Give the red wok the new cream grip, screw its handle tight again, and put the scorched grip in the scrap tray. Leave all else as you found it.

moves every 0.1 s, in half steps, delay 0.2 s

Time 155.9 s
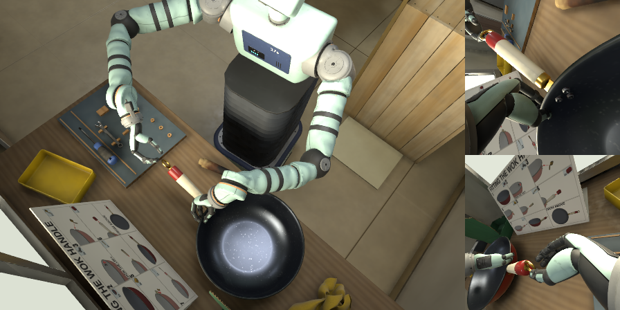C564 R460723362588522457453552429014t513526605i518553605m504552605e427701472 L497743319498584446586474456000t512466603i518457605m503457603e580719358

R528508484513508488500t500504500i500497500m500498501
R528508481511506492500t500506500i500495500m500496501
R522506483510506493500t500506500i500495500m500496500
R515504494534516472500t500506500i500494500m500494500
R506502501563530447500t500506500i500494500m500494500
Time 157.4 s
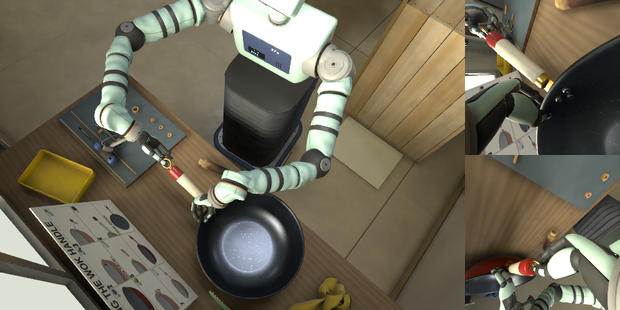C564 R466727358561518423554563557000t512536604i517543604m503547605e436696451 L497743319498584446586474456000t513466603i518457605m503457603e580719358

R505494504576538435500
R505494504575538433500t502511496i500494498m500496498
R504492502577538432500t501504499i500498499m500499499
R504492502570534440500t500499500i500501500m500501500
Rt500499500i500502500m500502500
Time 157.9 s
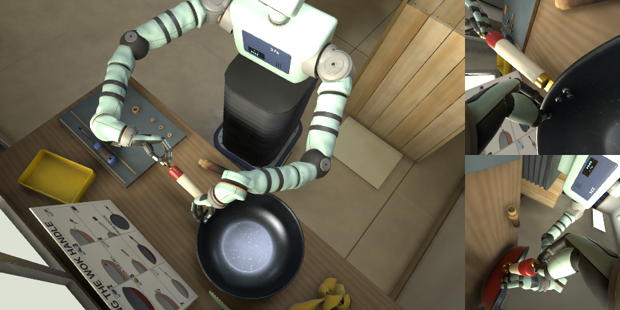C564 R466727358552543426586473544000t512536604i517543604m504546605e438702450 L497743319498584446586474456000t513466603i518457605m503457603e581719358

R504496505498500501500t500499500i500502500m500502500
R497494510479490516500t500499499i500503500m500503500
R491492514472486523500t500494499i500506500m500505500
R483490520462482533500t501493500i500506501
R480488523451478542500t501492500i501506501
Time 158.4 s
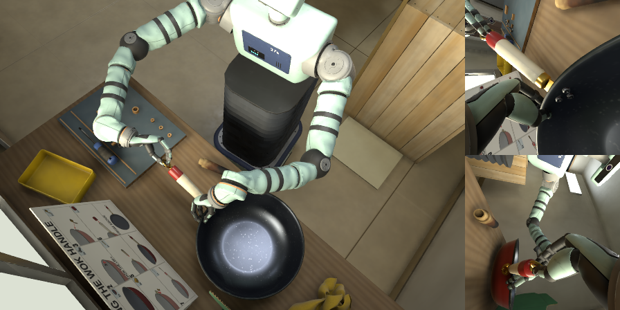C564 R465726359552546428584460536005t512531604i517547604m504550605e437702451 L497743319498584446586474456000t512466603i518457605m503457603e581719358

R483490518437472553500t501496501i501505501m499501500
R490494513427466563500t500499500i501502500e497472500
R495496506423462568500e497470502
R500500503423462568500t500501500
R500500500423464568500
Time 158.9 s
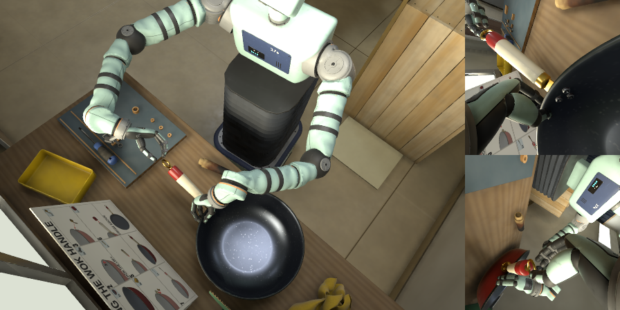C564 R461724363554528421575525561015t513525604i518553605m503553605e434695454 L497743319498584446586474456000t512466603i518457605m503457603e581719358

R500498500422464566500
R498496501422464566500
R497496500423464568500
R499494498425464567500
R502494499424464565500
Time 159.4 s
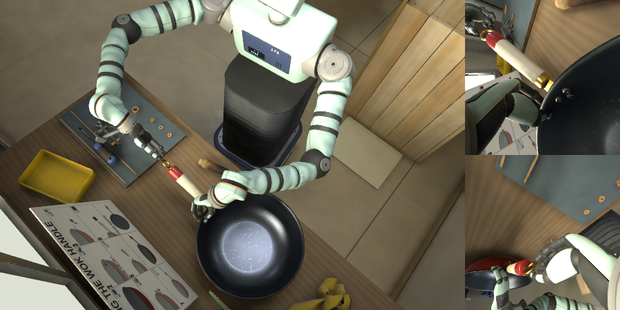C564 R461724362570510430516594529014t512526604i518553605m503553605e430693462 L497743319498584446586474456000t512466603i518457605m503457603e580719358

R502494499422464566500
R500492500422464566500
R501494502424464565500e494532522
R503494500429466559500
R503494500455478537500
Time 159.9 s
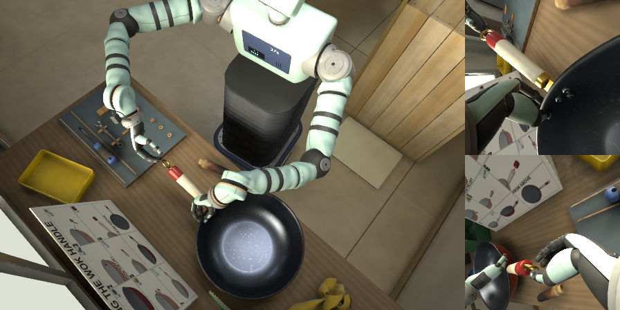C564 R461723362585515450459578453014t512526604i518553605m503553605e427698471 L497743319498584446586474456000t512466603i518457605m503457603e580719358

R501496502484494512500
Lt507459469i497526482m502520484
R504498502
R506498501503500498500
R515502494512504489500
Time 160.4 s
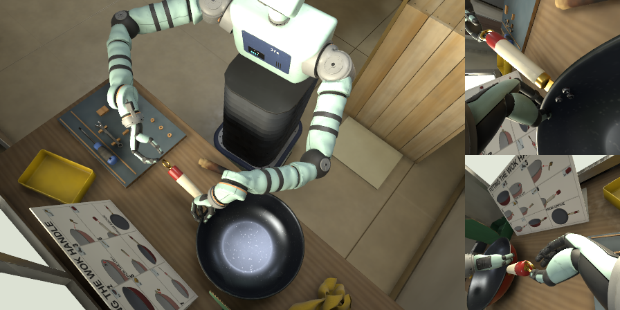C564 R461723362587522456452552429014t512526604i518553605m503553605e427702473 L497743319498584446586474456000t512466603i518457605m503457603e580719358

R526508485521510482500t500502500i500498500m500498500
R528508481515508486500t500505500i500496500m500495500
R524506485511506492500
R515504494534516472500t500504500i500496500m500495500
R506500501561528449500t500504500i500496500m500495500
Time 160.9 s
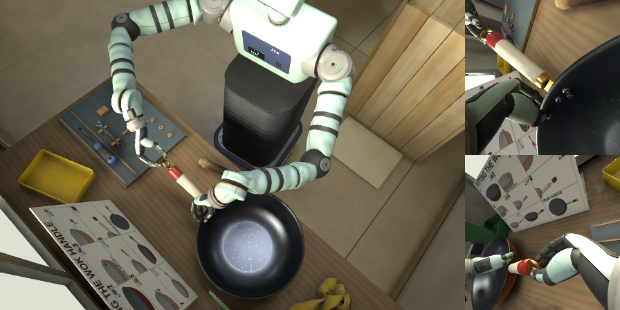C564 R465725358587518454455564438009t513528604i518551605m503550605e429701467 L497743319498584446586474456000t512466603i518457605m503457603e580719358

R504500505575534436500t500504500i500496500m500499500
R505498504576536435500t500499500i500495500m500500499
R505498504577536437500t500499500i500495500
R506496505579536435500t501505498i499498499m500495498e520486457
R506496505579536435500t502512496i499496497m501493498e521492459
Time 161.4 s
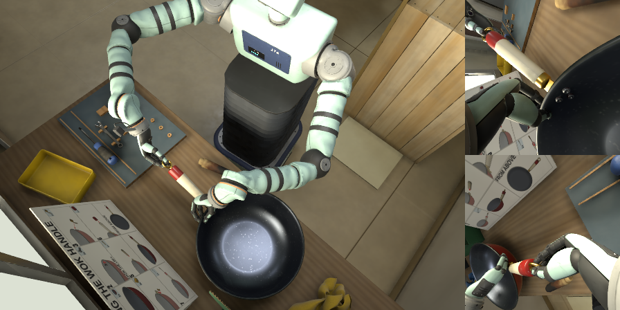C564 R466726358578508438490599499004t512530605i518545605m503550606e431695459 L497743319498584446586474456000t512466603i518457605m503457603e581719358

R506496505576536435500t502518494i499493496m501491497e523502460
R506496505576536435500t502516494m501491497
R506494505576536435500
R506494505576536435500t502513495
R504494505576536435500
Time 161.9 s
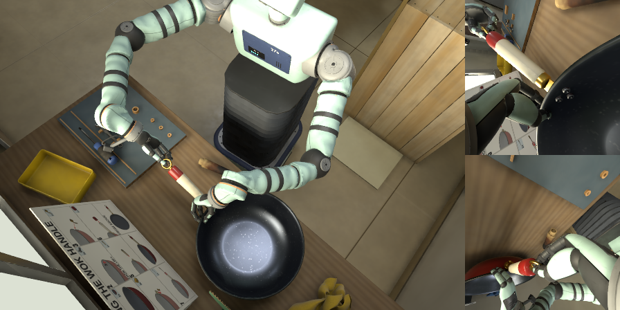C564 R467727358560519422555561557000t513535603i517542604m504547605e436695451 L497743319498584446586474456000t512466603i518457605m503457603e581719358

R502494503575536436500
R504494502575536436500t501510496i499495498m500496498
R504494502576538435500t500503499i500498499m500499499
R504494502570534440500t500499500i500501500m500501500
Rt500499500m500502500
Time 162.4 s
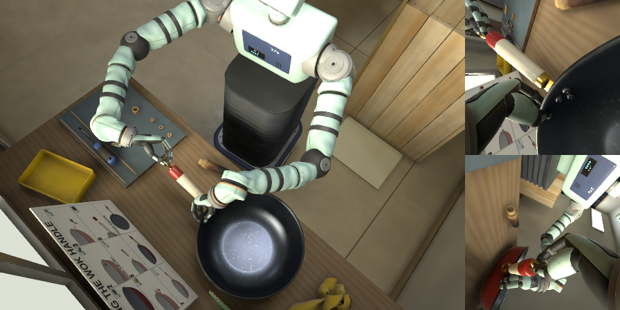C564 R467726358552543426585472544000t513535603i517542604m504546605e438702450 L497743319498584446586474456000t512466603i518457605m503457603e581719358

R502496506498500501500t500499500i500502500m500502500
R497496510479492518500t501498500i500503500m500502500
R491492514471488524500t501495500i500507500m500505500
R483490520462482533500t501493500i500508501
R478488524451476542500t500493500i500508501
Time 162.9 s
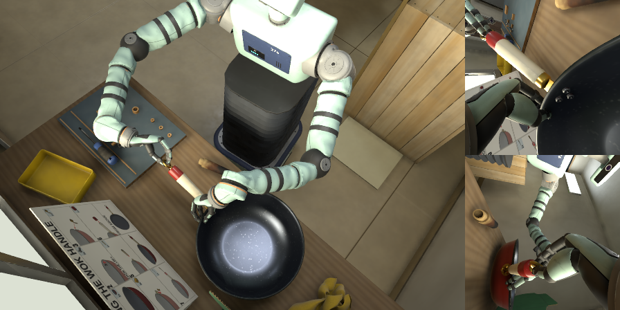C564 R466726359552546429584457534003t512531604i518545604m504549605e437702452 L497743319498584446586474456000t512466603i518457605m503457603e581719358

R483490518438470554500t500497500i500505501
R490494510427466563500i500502500
R495498506424464565500e495472504
R500498503422462566500i500499500
R500498500423462568500
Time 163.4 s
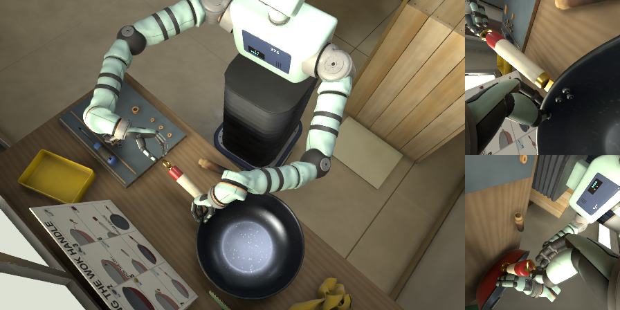C564 R461724363555528421575525561015t513525604i518554605m504553605e434696454 L497743319498584446586474456000t512466603i518457605m503457603e581719358

R500498500423464568500
R498498501422464566500
R498496501422464566500
R499494498422464566500
R500494497424464565500
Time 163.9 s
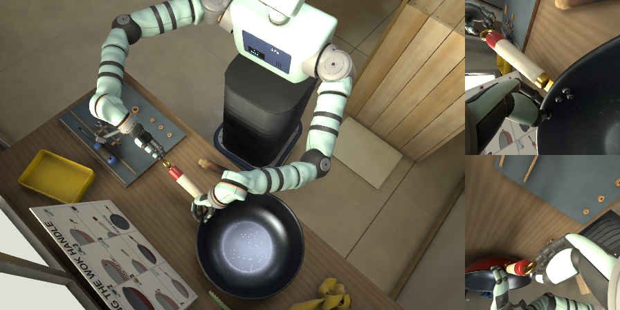C564 R461724362573509432509597523015t513525604i518553605m504553605e430693462 L497743319498584446586474456000t512466603i518457605m503457603e581719358

R502494499423464563500
R500494500421464565500
R500492500422464566500
R503492500427466560500
R504494502455480537500
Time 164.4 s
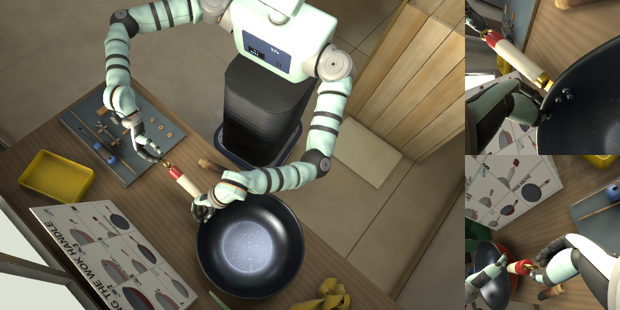C564 R461723362586514451460578453015t513525604i518553605m504553605e427699471 L497743319498584446586474456000t512466603i518457605m503457603e581719358

R501498502484494512500
hold
hold
R515502494511506492500
R526506485518510484500t500501500i500498500m500497500e507486470
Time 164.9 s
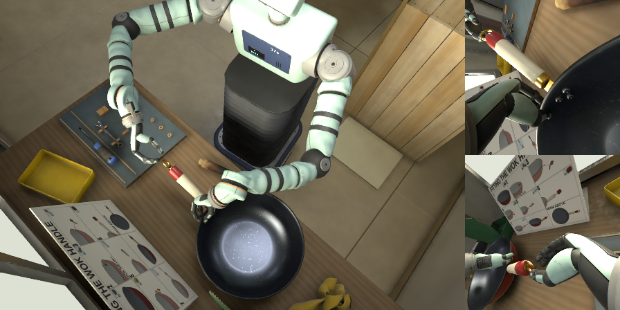C564 R461723362588521457452551429015t513525604i518553605m504553605e427703473 L497743319498584446586474456000t512466603i518457605m503457603e580719358

R527506482513506488500t500504500i500495500m500495500
R524506485511504492500
R514504492532516473500i500495500m500495500
R506502501558528451500t500503501i500495500m500495500
R505500504571534441500t500503500i500495500m500499499
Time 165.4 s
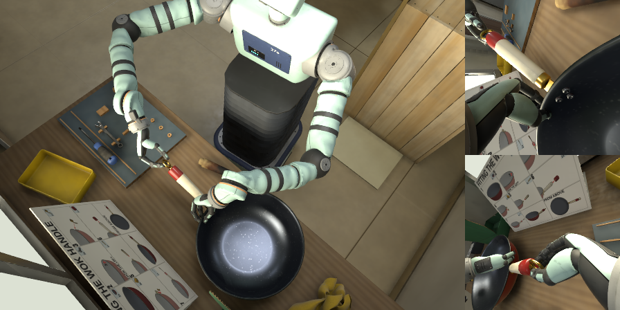C564 R466726358587517454455567440007t513528604i518549605m504549606e429700466 L497743319498584446586474456000t512466603i518457605m503457603e580719358

R506498505573534440500t499500500i500495500
R506496505571534439500t500505498i500497498m500496498
R506496505573534437500t501511496i500494497m500493498
R505496504574534439500t502515494i499493495m500491497
R505496504571534439500
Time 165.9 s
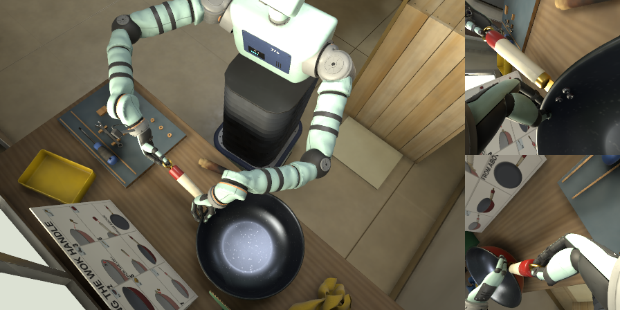C564 R466726358575508435497600509002t512530604i517542605m504549606e432695459 L497743319498584446586474456000t512466603i518457604m503457603e581719358

R506494505571534439500i499494497m500492496
R505494506571534439500t501509497i500495498m500494497
R505494506571534439500t501507498i500497499
R505494504571534439500
R505492504571534439500
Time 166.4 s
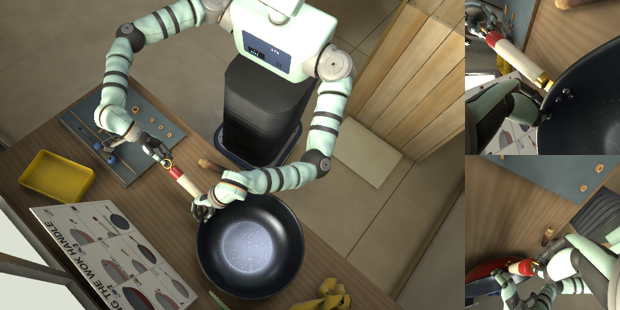C564 R467727358558523422563548561000t512533603i517541603m504548606e436697451 L497743319498584446586474456000t512466603i518457604m503457603e581719358

R505492504571536439500t502506498i500498499m500495498
R504494502571536439500t501503499i500499500m500498499e505522496
R504494502565532443500t501500500i500501500m500500499
R504494502533516470500t501500500i500502501m500501500
R502496503498500501500t502500499i500503500m500500499
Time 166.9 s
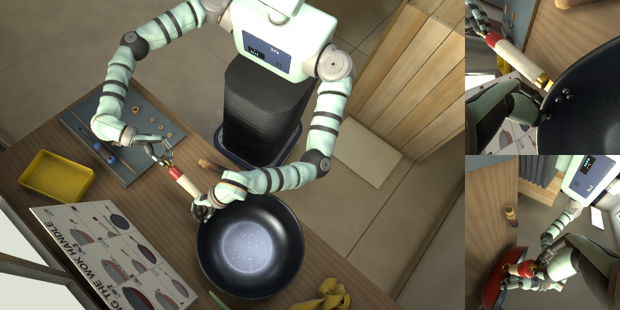C564 R467726359552543426585472544002t510530604i517540603m504550606e437702450 L497743319498584446586474456000t512466603i518457604m503457603e580719358

R496496508480492517500t502500499i500504500m500500499
R491492514472488523500t502498499i500505500m500502499
R483488520461482532500m500502500
R478488524450476543500t501498500
R483490518438470554500t501499500i500503500m500502500
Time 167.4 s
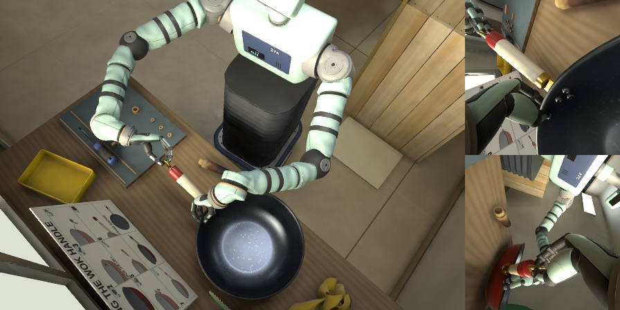C564 R465726360552540425585481549008t512528603i517545603m504552605e436700452 L497743319498584446586474456000t512466603i518457605m503457603e581719358

R490494510427466563500t501499501i500504501m499501500
R495498506422464566500i501505501
R497498502423462568500t500499501m499499500
R500498500423462568500i501503501
R500496500422464566500e488490524
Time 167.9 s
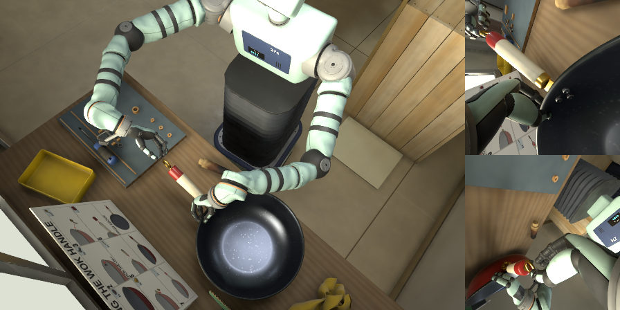C564 R461724363560519422556560557013t513526604i517551605m504554606e433695457 L497743319498584446586474456000t512466603i518457605m503457603e581719358

R500496500422464566500
R500496500422464566500
R499496498422464566500
R499492498422462566500
R500492500422462566500
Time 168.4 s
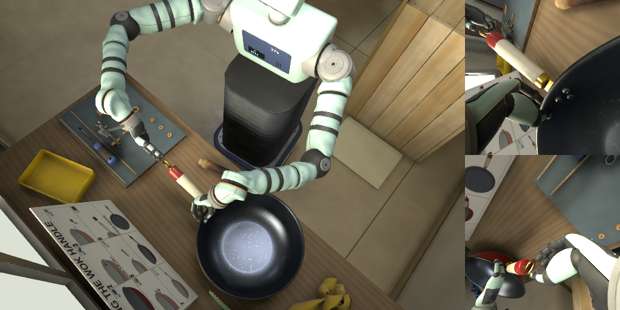C564 R461724362578508438489599499015t512526604i518553605m503553606e429695466 L497743319498584446586474456000t512466603i518457605m503457603e580719358

R503492500422464566500
R503492500421464565500
R504494502427466560500
R502496503455480537500
R501496502484494512500
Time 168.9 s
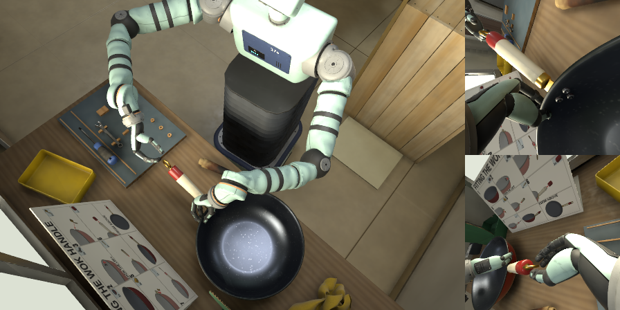C564 R461723362588523458452549427015t512526604i518553605m503553606e427704473 L497743319498584446586474456000t512466603i518457604m503457603e580719358

hold
hold
R514502492491496504500
R527508482484492512500 Lt508459468
R530508480487494510500
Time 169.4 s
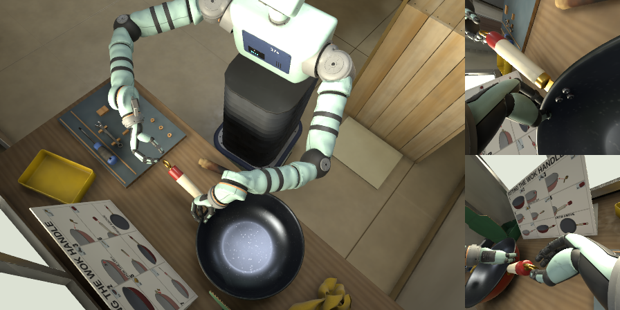C564 R461723362587527459452532418015t512526604i518553605m503553606e428707473 L497743319498584446586474456000t512466603i518457605m503457603e580719358

R525506484t500503500i500497500m500496500
R514502492t500505500i500495500m500494500
Rt500505500i500495500
Rt500505500i500495500m500499499
Rt500505500i500495500
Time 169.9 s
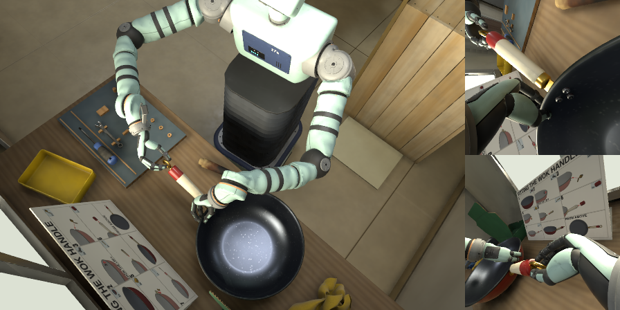C564 R467726358587528461454523414009t513528604i518550605m503550606e430710469 L497743319498584446586474456000t512466603i518457604m503457603e580719358

Ri500494500
Rt500501500i500496500m500499500
Rt501507497i499496497m500495498
Rt502514494i499492495m500493497
Rt503519491i499490494m501491496
